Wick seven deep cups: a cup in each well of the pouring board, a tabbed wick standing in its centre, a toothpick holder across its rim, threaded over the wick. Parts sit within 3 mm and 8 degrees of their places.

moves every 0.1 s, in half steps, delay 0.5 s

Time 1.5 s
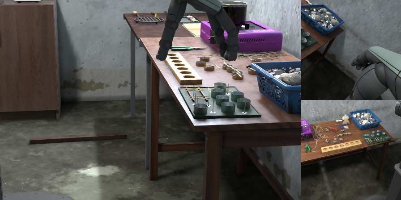C519 R522563506500600500598500520115t519487648i527625649m505626650r484626645e450526567

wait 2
Ri501500500m501500500r500488501
Ri502500500m502500500r500451492
Ri503500500m502500500r502430465
Rm502500500r503441438
Rr503473445
Rr501495471
Rr500500491
Ri500499500
R503502511t500504501i500494501m500496500r500500499
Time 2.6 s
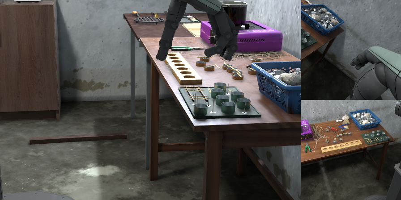C519 R522563506500600500598500520115t519487648i530625649m507626650r484562623e450526567

R509504530t500507501i500491501m500493500
R514506553t500510501i500489500m500490500
R520510573t500510500i500490500m500490500
R525514587t500510500i500490500m500489500
R528514595500502500500t500510500i500490500m500489500
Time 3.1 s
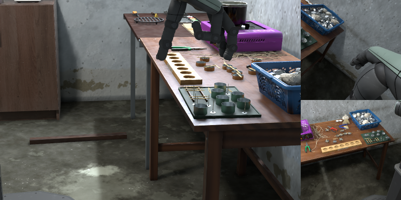C519 R522563506500600500598500520115t519487647i530624649m508626650r487548580e450526567

R528514598t500511500i500489500m500489500
R526514600t500511500i500489500m500489500
R528514598503502500500t500511500i501490500m500489500
R528516598t500510500i500495500m500495500
R528516598500502500500t500503500i500497500m500495500
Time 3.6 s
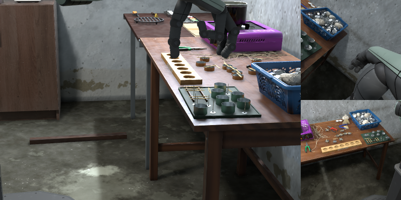C519 R527565525500600500598500519087t520502649i530607650m508610650r486548580e450536577

R528514598500504500500t500502500m500496500
R528514598i500498500m500498500
R528514598501502499500t500508499i500495499m500496499r500500498
R528514598501502499500t500502500i501500500m500499500r500501500
R528514598501502501500i500501500r500500501
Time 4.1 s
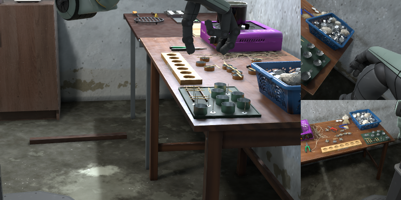C519 R534570552500600500599500517056t520519649i531593650m508595650r486548580e449548595

R528514598501504501500r500500501
R528514598i500501500
R528516598501502499500
R529514597
R528514598500502500500
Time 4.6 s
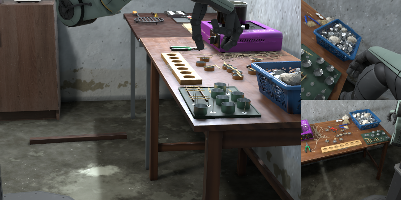C519 R541574580500600500599500514049t520522648i531590650m508591650r486549579e448555610

R528514598
R525516595
R525516590501502499500
R521522574
R514534555
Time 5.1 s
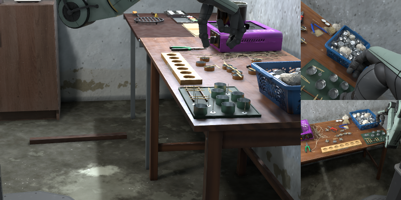C519 R549578608500600500599500512051t520521649i531591650m508591650r487548580e447558623

R509536533
R504532516
R501520504
R500508500
hold
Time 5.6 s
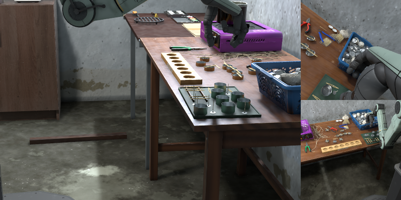C519 R555583631500600500600500510051t520521649i531591650m508591650r487548580e448559632

hold
R499516499
R499534499
R497550500
R497558500
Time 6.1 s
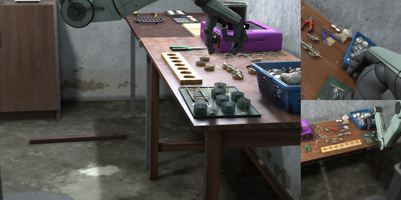C519 R556589635500600500599500510051t520521649i531591650m508591650r487548580e446560634

R497558500
R500548500
R500538500
R500526500
R500514500
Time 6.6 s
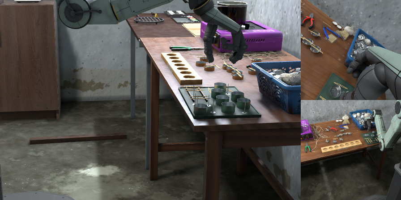C519 R556598634500600500599500510051t520521649i531591650m508591650r487548580e444560634

hold
hold
hold
R501514501
R501528501
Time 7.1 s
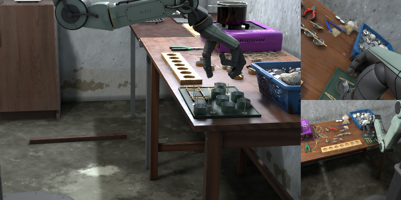C519 R556608634500600500599500510051t520521649i531591650m508591650r487548580e442561634

R501528501
R500524500
R500518500
R500512500
R500506500
hold
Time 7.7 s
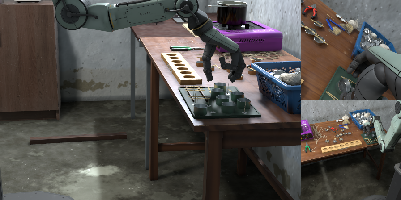C519 R556612635500600500599500510051t520521649i531591650m508591650r487548580e441561634

hold
Rt500502500i500498500m500498500
Rt500505500i500495500m500495500
Rt500505500
Rt500505500i500495500m500495500
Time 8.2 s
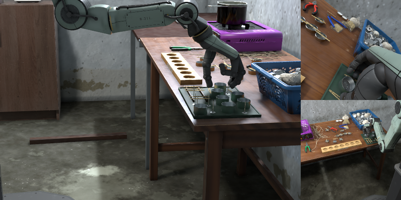C519 R556616635500600500599500510051t520521649i531591650m508591650r487548580e441561634

Rt500504500i500495500m500495500
Rt500504500i500495500m500495500
Rt500504500i500495500m500495500
Rt500505500i500495500m500495500
Rt500501500i500499500m500499500
Rt500504499i499499499m500499499r500500498
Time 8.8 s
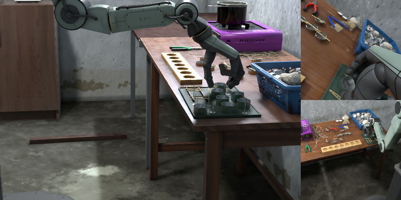C519 R556616635500600500599500510041t520526649i531586650m508586650r487548580e441561634

Rt500505499r500500497
Rt500506498i500497499m500497499r500500496
Rt500506499i500496500r500500497
hold
Rr500501498
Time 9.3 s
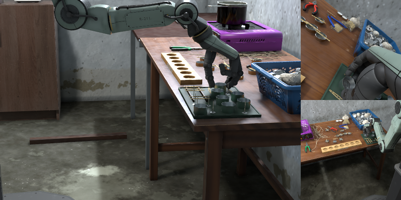C519 R556616635500600500599500510033t520529649i531581650m508580650r487548580e441561634

R500498500
R500494500
R500490500
R500484500
R499474501
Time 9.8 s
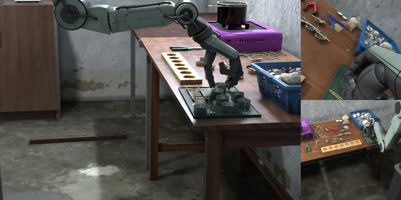C519 R556616635500600500599500510032t519530649i531581650m508581650r487548575e441561634

R498460507
R495450518
R486456546
R477470574
R474486594
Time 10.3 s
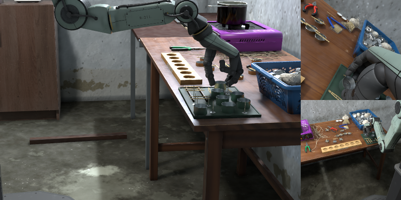C519 R556614635500600500599500510032t519530649i531581650m508580650r487549574e441561634

R472496598
R472500598500498500500
R472502598
R471502600
R471500600501498501500
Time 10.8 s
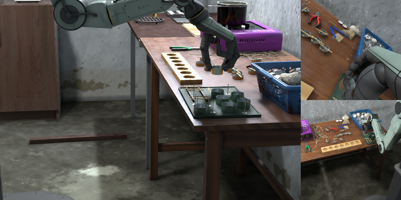C519 R553603644500600500600500510032t519530649i531581650m508580650r487549574e439562637

R472500598
R472500598
R472500598500498500500
R472500598t502505499
R472500598
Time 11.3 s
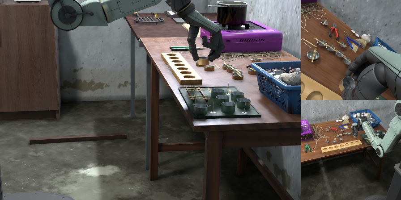C519 R545603672500600500599500511032t519530649i531581650m508580650r487549574e434564644

R472500598
R471498600501498501500
R471500600
R472500598
R472500598501498499500
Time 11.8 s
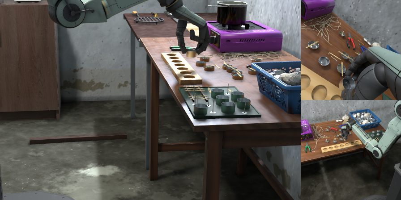C519 R537603700500600499599500512032t520530649i531581650m508580650r487549574e433563651

R474502594
R476508584
R480522563
R489536541t499505499
R495538521
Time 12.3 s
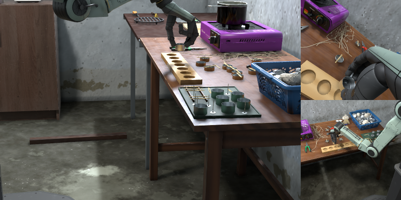C519 R528603727500600499599501513032t521529649i531581650m508580650r487549574e436560663

R497530506
R500514500
R500504500
hold
hold
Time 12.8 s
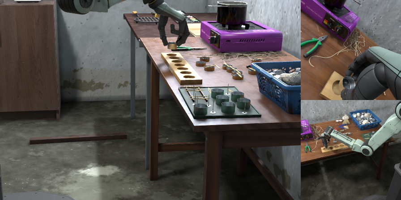C519 R522608748500600499599500513032t520529649i531581650m508580650r487549574e438556673

R500504497
R502508496
R500510497
R500512500
R500512500
R500508500
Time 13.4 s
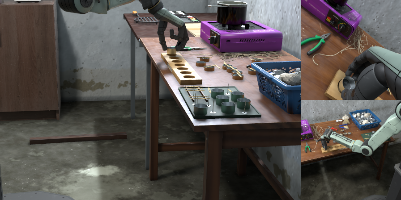C519 R522612749500600500599500513032t519529649i531580650m508580650r487549574e438555674

R500506500
R500504500t501504500m500498500
Rt500501500i500499500m500499500
Rt500499500i500501500m500501500
hold
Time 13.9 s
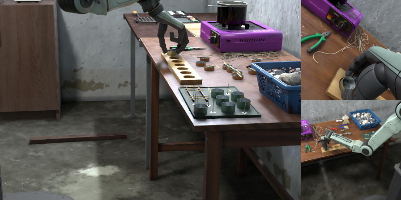C519 R522615748500600500599500513032t519529649i531580650m508580650r487549574e438556673

Rt500499500i500501500m500501500
Rt500499500i500501500m500501500
Rt500497500i500503500m500503500
Rt500493500i500508500m500507500r500500502
Rt500491500i500509500m500509500r500499504
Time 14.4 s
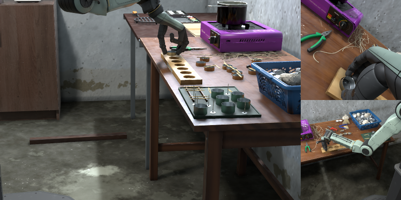C519 R522616748500600500599500513033t519528649i531581650m508581650r487549574e438556673

Rt500494500r500499504
Rt500498500r500499503
Rt500501500r500500502
hold
Rr500500501
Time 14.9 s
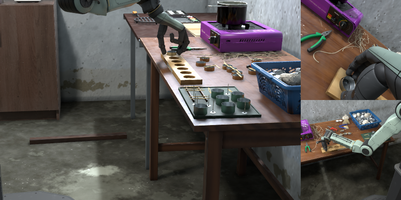C519 R522616748500600500599500513044t519523649i531587650m508586650r487549575e438556673

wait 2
R500494500
R500488500
R500480500
R502476496
R506470480
R511468459
R520478431
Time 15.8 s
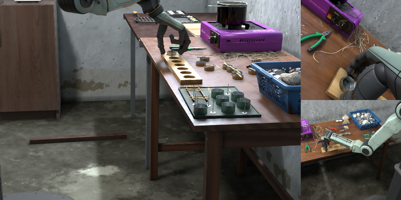C519 R522615748500600500599500513052t519520649i531592650m508591650r487548579e438556673

R527492410
R530500402
R530500399
R530500399
R530500399
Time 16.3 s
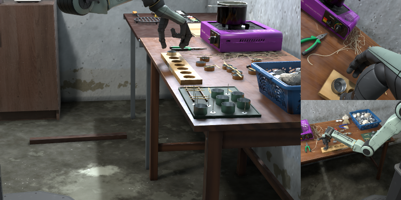C519 R524608744500600500599500513052t519520649i531592650m508591650r487548579e437557671

R530500399499502501500
R530500399
R530500399
R532500400499502499500
R530502399
